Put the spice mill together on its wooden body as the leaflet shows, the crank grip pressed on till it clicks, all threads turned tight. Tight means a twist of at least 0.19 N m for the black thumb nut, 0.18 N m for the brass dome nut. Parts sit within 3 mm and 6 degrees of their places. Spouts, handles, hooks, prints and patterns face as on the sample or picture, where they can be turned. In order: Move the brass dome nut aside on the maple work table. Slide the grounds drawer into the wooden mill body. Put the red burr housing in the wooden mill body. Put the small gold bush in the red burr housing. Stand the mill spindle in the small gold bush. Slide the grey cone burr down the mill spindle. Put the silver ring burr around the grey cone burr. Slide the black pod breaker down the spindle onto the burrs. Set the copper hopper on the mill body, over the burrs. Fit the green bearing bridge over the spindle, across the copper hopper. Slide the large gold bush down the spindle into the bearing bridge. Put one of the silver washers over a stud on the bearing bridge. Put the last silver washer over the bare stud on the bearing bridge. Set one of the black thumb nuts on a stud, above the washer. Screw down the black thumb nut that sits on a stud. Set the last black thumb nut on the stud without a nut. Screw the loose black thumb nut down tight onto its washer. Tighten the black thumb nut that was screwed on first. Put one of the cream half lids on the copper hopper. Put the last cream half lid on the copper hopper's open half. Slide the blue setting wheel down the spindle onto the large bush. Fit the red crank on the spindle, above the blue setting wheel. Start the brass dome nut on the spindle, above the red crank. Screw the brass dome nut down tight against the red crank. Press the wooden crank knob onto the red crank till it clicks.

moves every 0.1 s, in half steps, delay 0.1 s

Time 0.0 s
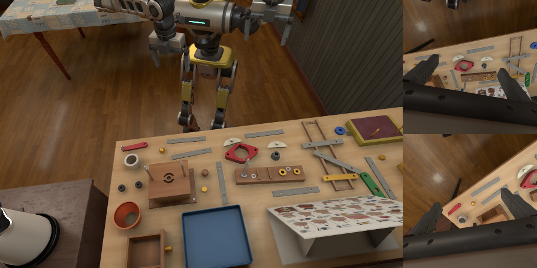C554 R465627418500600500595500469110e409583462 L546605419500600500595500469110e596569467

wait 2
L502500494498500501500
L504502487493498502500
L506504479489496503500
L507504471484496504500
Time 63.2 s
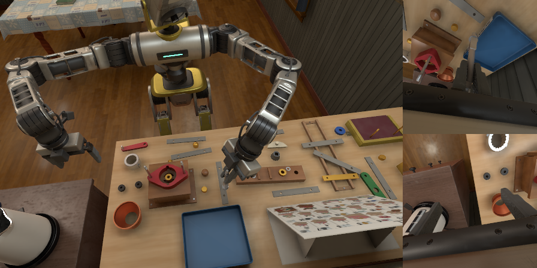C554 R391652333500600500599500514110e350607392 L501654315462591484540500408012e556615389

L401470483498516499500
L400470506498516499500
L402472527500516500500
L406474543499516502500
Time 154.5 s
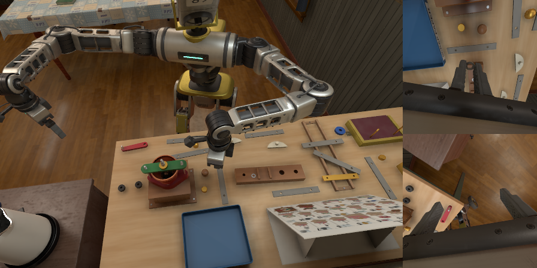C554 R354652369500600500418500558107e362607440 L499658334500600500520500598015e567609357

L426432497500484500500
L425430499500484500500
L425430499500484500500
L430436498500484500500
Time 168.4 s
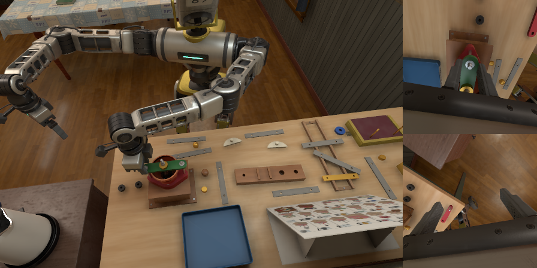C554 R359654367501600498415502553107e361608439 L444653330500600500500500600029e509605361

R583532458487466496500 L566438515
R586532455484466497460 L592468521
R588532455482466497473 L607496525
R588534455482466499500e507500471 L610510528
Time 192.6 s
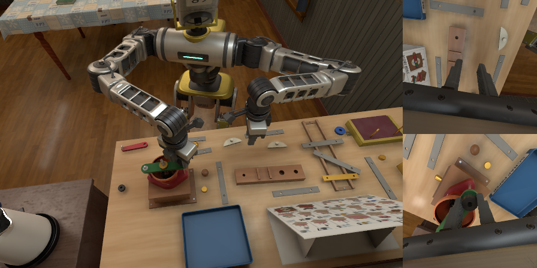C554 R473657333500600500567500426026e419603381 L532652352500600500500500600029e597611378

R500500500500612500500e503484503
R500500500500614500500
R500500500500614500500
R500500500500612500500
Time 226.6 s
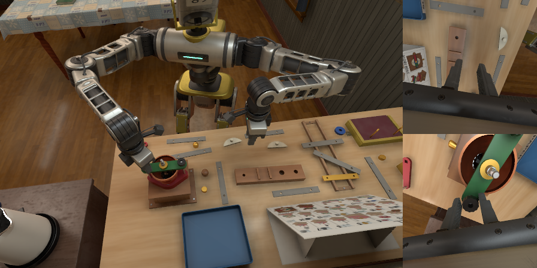C554 R443657330500600500585500447033e400605388 L532652352500600500500500600029e597611378

R500500500500392500500
R500500500500392500500
R500500500500416500500
R500500500500458500500
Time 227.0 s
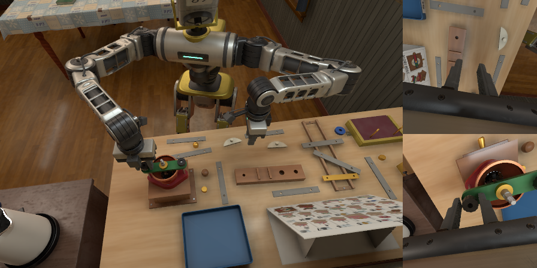C554 R443657330500600500596500527033e399606387 L532652352500600500500500600029e597611378

R500500500500488500500
hold
R500500500500500500467
hold
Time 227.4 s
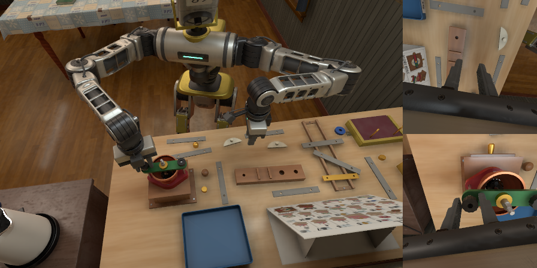C554 R443657330500600500595500532030e399606387 L532652352500600500500500600029e597611378

hold
hold
R500500500500526500500
R500500500500570500500
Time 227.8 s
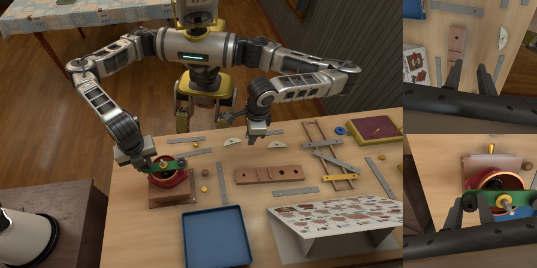C554 R444657330500600500598500519027e399606387 L532652352500600500500500600029e597611378

R500500500500600500500
R498500499500610500500
R498500499500612500500e504486501
R498500499500612500500
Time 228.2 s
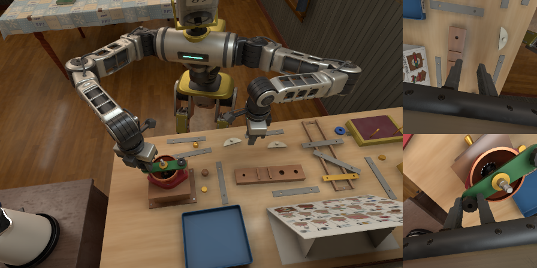C554 R444657330500600500582500443027e400604388 L532652352500600500500500600029e597611378

R498500499500612500500
R498500499500614500500
R498500499500614500500
R498498501500612500500
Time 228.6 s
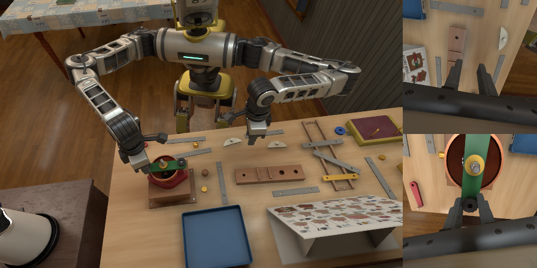C554 R444657330500600500524500403027e400603388 L532652352500600500500500600029e597612378

R498498501500612500500e504484501
R498498501500614500500
R498498501500614500500
R498498501500612500500
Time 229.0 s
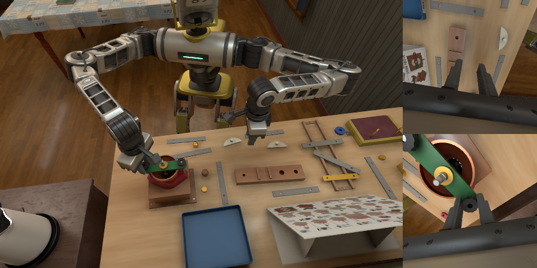C554 R444657330500600500445500417027e401600388 L532652352500600500500500600029e597611378

R498498501500612500500
R497498503500612500500e503482505
R497498503500614500500
R499498504500614500500
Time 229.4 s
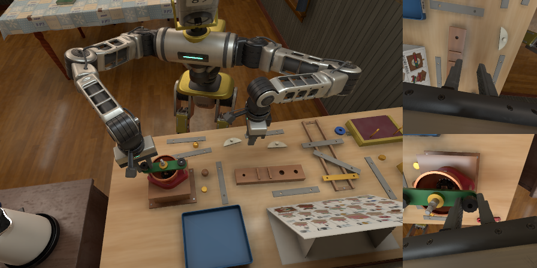C554 R444657330500600500401500484027e402597389 L532652352500600500500500600029e597611378

R499498504500612500500
R499498504500612500500
R499498504500612500500
R499498504500612500500e507480504
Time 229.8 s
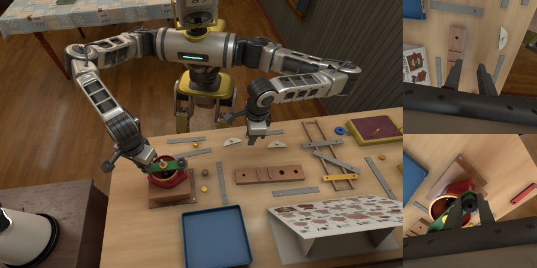C554 R443657330500600500421500561027e403595389 L532652352500600500500500600029e597611378

R501498502500612500500
R501498502500612500500
R501498502500612500500
R501498502500612500500
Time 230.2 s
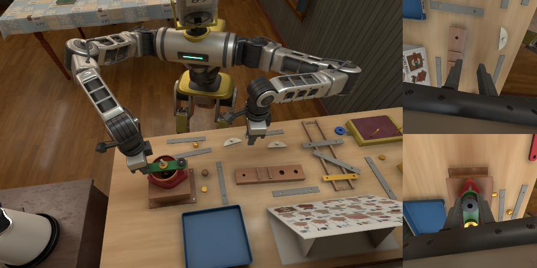C554 R443657330500600500491500600027e405591390 L531652352500600500500500600029e597611378

R501498502500614500500
R502498501500614500500e515476506
R500498500500588500500
R500498500500544500500
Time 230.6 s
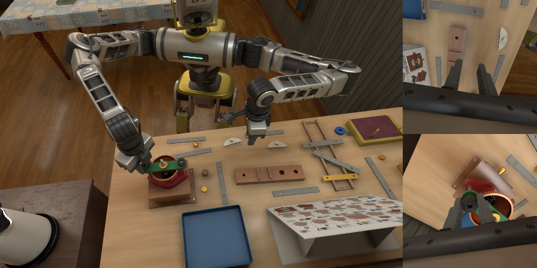C554 R443657330500600500562500578027e407587391 L532652352500600500500500600029e597611378

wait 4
R500496500
hold
hold
R500496500500500500510
